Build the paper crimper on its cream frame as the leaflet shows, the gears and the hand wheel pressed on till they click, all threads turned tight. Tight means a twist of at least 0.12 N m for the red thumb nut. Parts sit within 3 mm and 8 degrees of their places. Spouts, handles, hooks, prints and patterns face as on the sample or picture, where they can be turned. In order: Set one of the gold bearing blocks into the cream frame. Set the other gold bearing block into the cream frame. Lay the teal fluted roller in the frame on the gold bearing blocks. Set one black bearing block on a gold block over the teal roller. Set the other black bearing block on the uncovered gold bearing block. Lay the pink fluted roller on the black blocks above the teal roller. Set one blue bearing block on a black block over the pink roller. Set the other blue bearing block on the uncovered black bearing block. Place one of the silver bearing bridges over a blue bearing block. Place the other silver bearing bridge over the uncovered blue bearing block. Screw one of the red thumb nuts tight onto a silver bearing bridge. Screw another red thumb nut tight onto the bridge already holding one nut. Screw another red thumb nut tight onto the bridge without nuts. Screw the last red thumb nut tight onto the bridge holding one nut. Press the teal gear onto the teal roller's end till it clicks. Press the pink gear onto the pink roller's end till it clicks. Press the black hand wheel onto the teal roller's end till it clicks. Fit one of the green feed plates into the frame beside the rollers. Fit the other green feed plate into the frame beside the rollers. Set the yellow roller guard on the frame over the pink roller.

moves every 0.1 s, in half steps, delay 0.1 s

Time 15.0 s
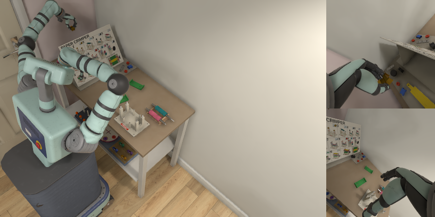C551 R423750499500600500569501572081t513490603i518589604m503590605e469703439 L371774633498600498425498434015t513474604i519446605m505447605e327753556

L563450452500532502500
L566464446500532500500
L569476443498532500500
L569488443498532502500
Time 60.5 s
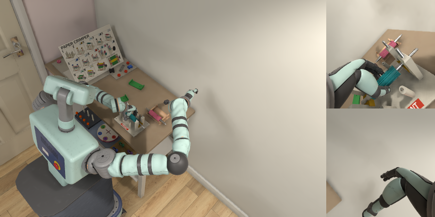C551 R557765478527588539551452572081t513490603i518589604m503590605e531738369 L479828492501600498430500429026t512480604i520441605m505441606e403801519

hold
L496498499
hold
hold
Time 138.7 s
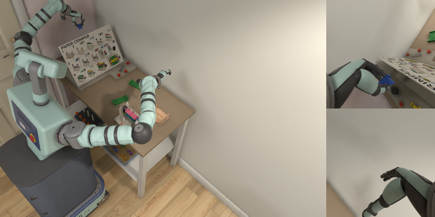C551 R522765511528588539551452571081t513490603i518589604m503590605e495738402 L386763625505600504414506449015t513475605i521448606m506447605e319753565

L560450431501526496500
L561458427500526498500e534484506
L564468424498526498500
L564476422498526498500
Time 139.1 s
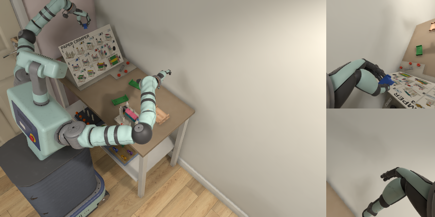C551 R522765511528588539551452571081t513490603i518589604m503590605e495738402 L400753610507600503406508468015t513475605i521448606m506447605e325749566

L564482422500526498500
L564490420500526498500
L562496419498526498500
L562504419498526500500
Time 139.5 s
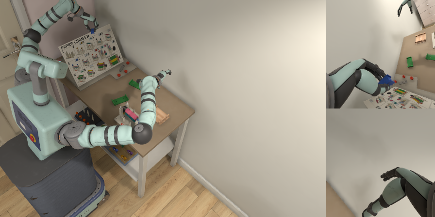C551 R522765511528588539551452571081t513490603i518589604m503590605e495738402 L415749593508600502401509487015t513475605i521448606m506447605e332748567

L561510417500526502500
L558516419500526502500
L556520418500526500500
L554526418500524500500
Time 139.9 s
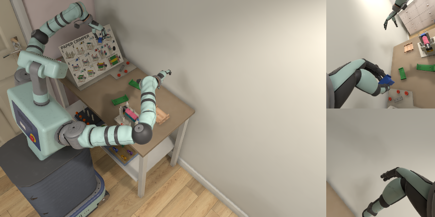C551 R522765511528588539551452571081t513490603i518589604m503590605e495738402 L429752575507600500401507507015t513475605i521448606m506447605e343750568

L552530418500524502500
L550534419500524502500
L548538419500524502500
L546542419500524502500
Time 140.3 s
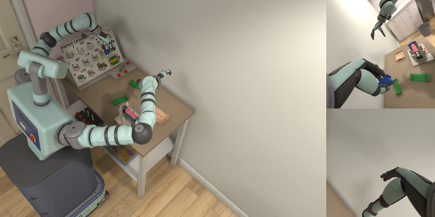C551 R522765511528588539551452571081t513490603i518589604m503590605e495738402 L441759557506600499404506526015t513475605i521448606m506447605e354753567

L544544420500524502500
L542548420502522502500
L538550419502522502500
L536554421500522502500
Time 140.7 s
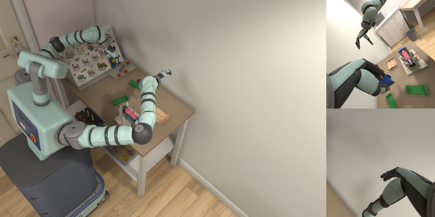C551 R523765511528588539551452571081t513490603i518589604m503590605e495738402 L452770539503600499410503543015t513475605i521448606m506447605e366759565

L533556422502520502500
L531560424502520502500
L529562426500518500500
L524566427500518500500
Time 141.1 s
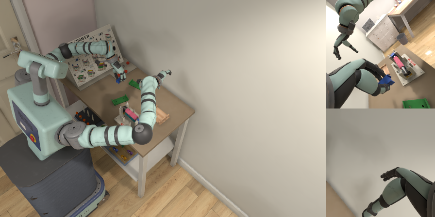C551 R523765511528588539551452571081t513490603i518589604m503590605e495738402 L460783522500600500418500557015t513475605i521448606m506447605e378766559

L522566431500516500500
L519566438500514500500
L510566451500512500500
L503558472
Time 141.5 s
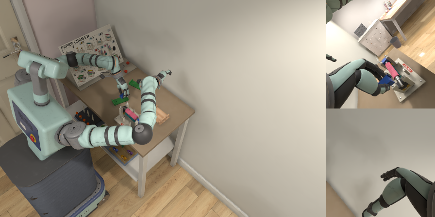C551 R523765511528588539551452571081t513490603i518589604m503590605e495738402 L466799507499600500426500567015t513475605i521448606m506447605e386776552

L499548494500502498500e498542488
L496528499
L496506501500500500500
hold
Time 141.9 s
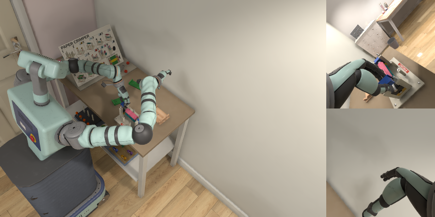C551 R523765511528588539551452571081t513490603i518589604m503590605e495738402 L466810503500600500428500569015t513475605i521448606m506447605e387784549

hold
hold
hold
L496498501
L495498503
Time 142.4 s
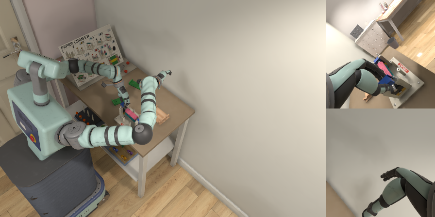C551 R523765511528588539551452571081t513490603i518589604m503590605e495738402 L467810503500600500428500569015t513475605i521448606m506447605e387783549

hold
hold
hold
hold
L498500500500496500500
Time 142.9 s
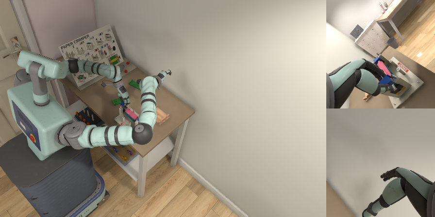C551 R523765511528588539551452571081t513490603i518589604m503590605e495738402 L466810504500600500428500569015t513475605i521448606m506447605e386784550

L498504500498494500500
L498504500498496500500
L498504500500496500500
L498504500
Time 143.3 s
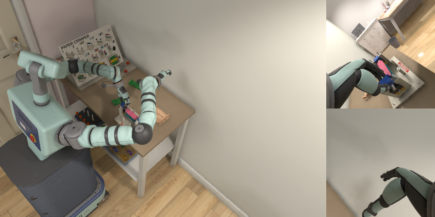C551 R523765511528588539551452571081t513490603i518589604m503590605e495738402 L467811504500600499425500567015t513475605i521448606m506447605e386784550

L498506500
L496506499
L496506499
L498506500
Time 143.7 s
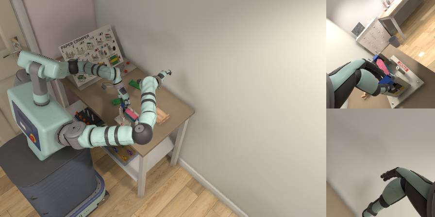C551 R523765511528588539551452571081t513490603i518589604m503590605e495738402 L467813504499600499425500566015t513475605i521448606m506447605e386785549

L498506500
L496506499
L496506499
L498506500
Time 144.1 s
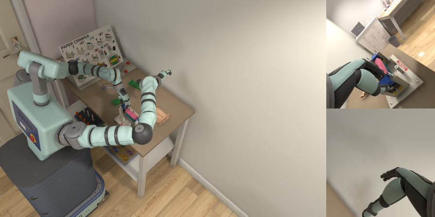C551 R523765511528588539551452571081t513490603i518589604m503590605e495738402 L467815504499600499425500566015t513475605i521448606m506447605e386787549

L498504500
hold
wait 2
Lt501492498i499504499m499503499
Lt500499500i500501500m500501500
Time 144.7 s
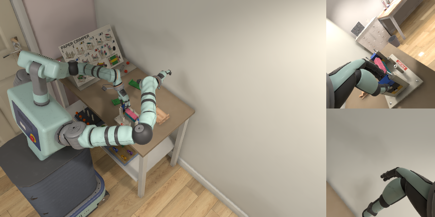C551 R523765511528588539551452571081t513490603i518589604m503590605e495738402 L467817504499600499425500566015t513475605i521448606m506447605e385788549

Lt500501500i500499500m500499500
Lt500502500i500498500m500498500
Lt500502500i500498500m500497500
Lt500502500i500497500m500497500
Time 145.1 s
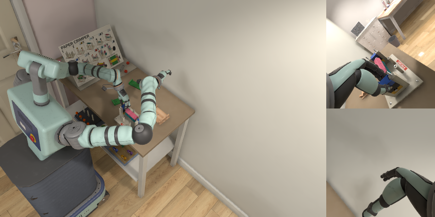C551 R523765511528588539551452571081t513490603i518589604m503590605e495738402 L467817504499600499425500566019t513478605i521446606m506446605e385788549

Lt500504500i500493500m500495500
Lt500503500i499494500
Lt500502500i499497499
hold
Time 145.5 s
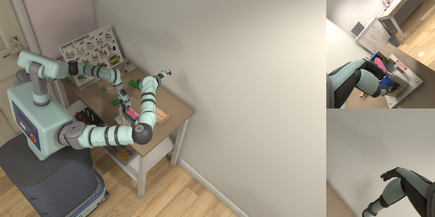C551 R523765511528588539551452571081t513490603i518589604m503590605e495738402 L467817504499600499425500566027t513480605i521441606m506441605e385788549

hold
hold
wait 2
L496470501500498500500t500504500i500496500m500496500
L497444504500494500500t500510500i500490500m500490500
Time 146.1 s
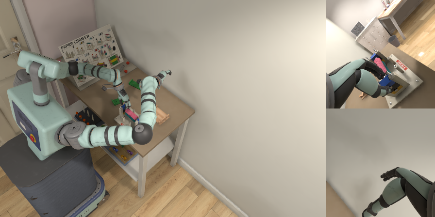C551 R523765511528588539551452571081t513490603i518589604m503590605e495738402 L467817504499600499425500566028t513481605i520441605m506440605e385788549

L503438521500486500500t500515500i500485500m500486500
L509446542500476500500t500518500i500482500m500483500
L510464561500470498500t500519500i500482500m500482500
L508482574500466498500
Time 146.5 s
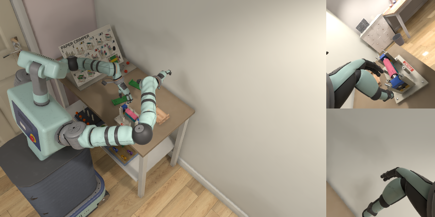C551 R523765511528588539551452571081t513490603i518589604m503590605e495738402 L469804510500600499416500555061t513497605i520423606m506424606e385778553

L505494576500464500500
L504498574500466500500
L500500571500466500500
L496502570500466500500
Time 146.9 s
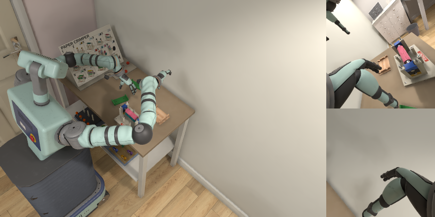C551 R523765511528588539551452571081t513490603i518589604m503590605e495738402 L470803525500600499406500534081t513507604i520414605m506414606e381777556

L495502568502466498500
L495500566502464498500
L493500564500464500500
L493502564500466500500
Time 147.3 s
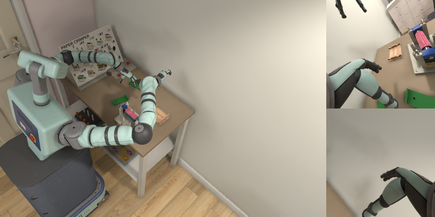C551 R523765511528588539551452571081t513490603i518589604m503590605e495738402 L470804541500600499400500507081t513508604i520414605m506414606e376776559

L491502563502466500500
L490502561502466500500
L490502561502464500500
L488502561502464498500
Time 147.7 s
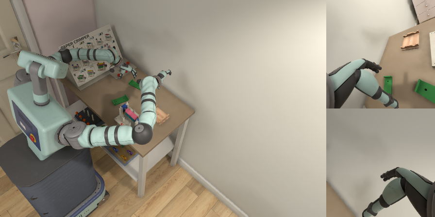C551 R523765511528588539551452571081t513490603i518589604m503590605e495738402 L468805555500600499402500481081t513508604i520414605m506414606e373775561

L487502563500466498500
L485502562500466500500
L483502562502466500500
L483504562502466500500
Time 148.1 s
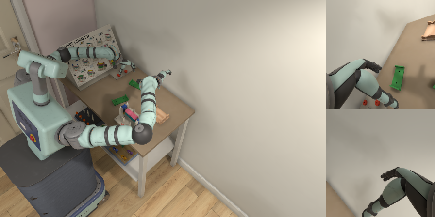C551 R523765511528588539551452571081t513490603i518589604m503590605e495738402 L466807571500600500412500452081t513508604i520414605m506414606e371773562

L483504562500464500500
L481504564500464500500
L479508565502466500500
L477510565502466500500
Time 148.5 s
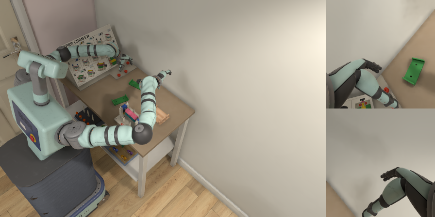C551 R523765511528588539551452571081t513490603i518589604m503590605e495738402 L462808586500600499429500430081t513508604i520414605m506414606e371773562

L477512567502466500500
L475516567502466500500
L472524568500466500500
L473532566500468500500
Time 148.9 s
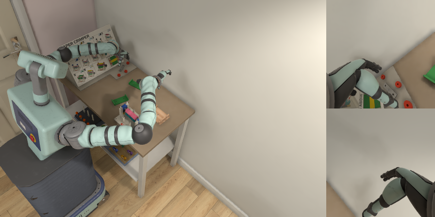C551 R523765511528588539551452571081t513490603i518589604m503590605e495738402 L457813601500600500450500414081t513508604i520414605m506414606e373773561

L478548549502472500500
L482560533502476500500
L489558514502486500500
L496546501
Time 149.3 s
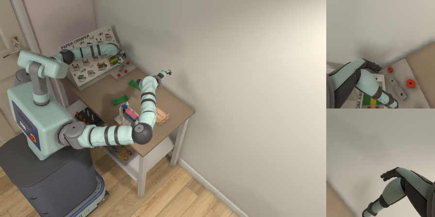C551 R523765511528588539551452571081t513490603i518589604m503590605e495738402 L453823611500600499467499406081t513508604i520414605m506414606e376776559

L496524497
L496506497
hold
hold
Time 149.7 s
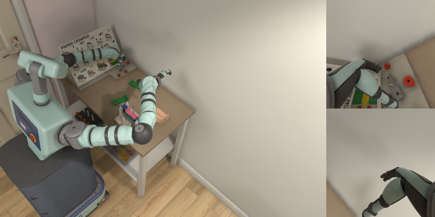C551 R523765511528588539551452571081t513490603i518589604m503590605e495738402 L453830612499600500469500405081t513508604i520414605m506414606e377779557

hold
hold
L497496495
L497496493
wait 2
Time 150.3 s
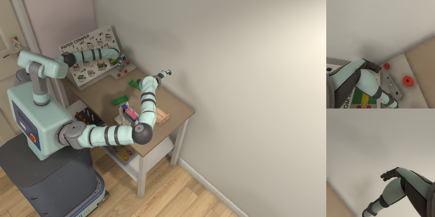C551 R523765511528588539551452571081t513490603i518589604m503590605e495738402 L453830611499600500468500405081t513508604i520414605m506414606e377780557

hold
L496510499
L496524499500500498500
L496528499
L496528499
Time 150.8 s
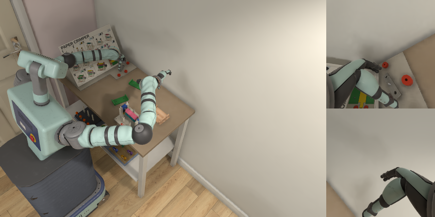C551 R523765511528588539551452571081t513490603i518589604m503590605e495738402 L453833611500600500468500405081t513508604i520414605m506414606e377781557

L496526497
L496520497
L496508497
L496502497498500500500
